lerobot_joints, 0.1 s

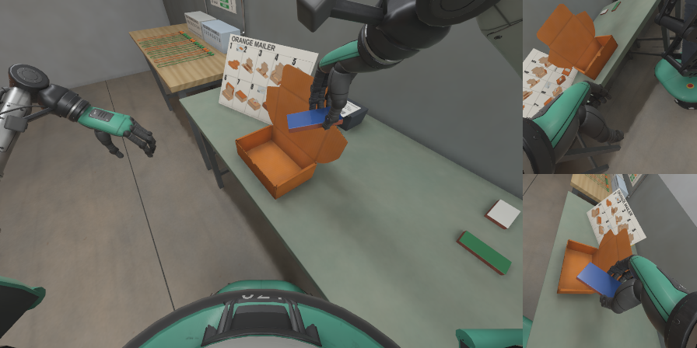R joints 80 49 -50 132 67 -103 61, 405 -117 1143, 0 -1 -100, 99 15 0, 45, tips 15 23 124, 20 85 128, 4 81 126, -13 80 121, -27 84 109. L joints 40 52 -13 79 92 -103 -75, 470 371 973, -1 -1 -100, -9 100 -1, 70, tips 14 -4 125, 21 -90 126, 4 -89 126, -13 -90 122, -27 -90 109. Torso joints 291. Base. Head 0 48. Camera 111 0 1339, 61 0 -79, 0 -100 0
{"right_j1.pos": 80.3, "right_j2.pos": 49.3, "right_j3.pos": -50.0, "right_j4.pos": 131.9, "right_j5.pos": 66.6, "right_j6.pos": -103.3, "right_j7.pos": 60.8, "right_grip.pos": 47, "right_thumb_x.pos": 14.8, "right_thumb_y.pos": 22.9, "right_thumb_z.pos": 124.0, "right_index_x.pos": 20.2, "right_index_y.pos": 85.3, "right_index_z.pos": 128.0, "right_middle_x.pos": 4.1, "right_middle_y.pos": 81.1, "right_middle_z.pos": 125.8, "right_ring_x.pos": -12.7, "right_ring_y.pos": 80.5, "right_ring_z.pos": 121.4, "right_little_x.pos": -27.4, "right_little_y.pos": 84.1, "right_little_z.pos": 109.5, "left_j1.pos": 39.7, "left_j2.pos": 52.5, "left_j3.pos": -12.9, "left_j4.pos": 79.0, "left_j5.pos": 91.9, "left_j6.pos": -102.7, "left_j7.pos": -74.8, "left_grip.pos": 73, "left_thumb_x.pos": 14.5, "left_thumb_y.pos": -4.4, "left_thumb_z.pos": 124.8, "left_index_x.pos": 20.6, "left_index_y.pos": -89.9, "left_index_z.pos": 125.7, "left_middle_x.pos": 3.6, "left_middle_y.pos": -89.1, "left_middle_z.pos": 125.6, "left_ring_x.pos": -12.5, "left_ring_y.pos": -90.1, "left_ring_z.pos": 122.0, "left_little_x.pos": -27.3, "left_little_y.pos": -90.5, "left_little_z.pos": 108.8, "t1.pos": 291.2, "forward.pos": 0.0, "left.pos": 0.0, "turn_left.pos": 0.0, "pan.pos": 0.0, "tilt.pos": 47.9}

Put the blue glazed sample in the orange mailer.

{"right_j1.pos": 78.8, "right_j2.pos": 43.8, "right_j3.pos": -55.4, "right_j4.pos": 127.4, "right_j5.pos": 61.5, "right_j6.pos": -96.3, "right_j7.pos": 56.0, "right_grip.pos": 32, "right_thumb_x.pos": 14.5, "right_thumb_y.pos": 44.5, "right_thumb_z.pos": 117.9, "right_index_x.pos": 20.4, "right_index_y.pos": 83.5, "right_index_z.pos": 128.1, "right_middle_x.pos": 4.8, "right_middle_y.pos": 60.3, "right_middle_z.pos": 119.9, "right_ring_x.pos": -12.3, "right_ring_y.pos": 79.0, "right_ring_z.pos": 121.1, "right_little_x.pos": -27.5, "right_little_y.pos": 84.6, "right_little_z.pos": 109.4, "left_j1.pos": 39.8, "left_j2.pos": 52.5, "left_j3.pos": -12.8, "left_j4.pos": 79.2, "left_j5.pos": 91.9, "left_j6.pos": -102.7, "left_j7.pos": -74.7, "left_grip.pos": 73, "left_thumb_x.pos": 14.5, "left_thumb_y.pos": -4.4, "left_thumb_z.pos": 124.8, "left_index_x.pos": 20.7, "left_index_y.pos": -90.3, "left_index_z.pos": 125.7, "left_middle_x.pos": 3.7, "left_middle_y.pos": -88.8, "left_middle_z.pos": 125.1, "left_ring_x.pos": -12.6, "left_ring_y.pos": -90.4, "left_ring_z.pos": 122.0, "left_little_x.pos": -27.5, "left_little_y.pos": -91.6, "left_little_z.pos": 108.7, "t1.pos": 290.7, "forward.pos": -0.1, "left.pos": -0.2, "turn_left.pos": 0.0, "pan.pos": -0.1, "tilt.pos": 47.9}
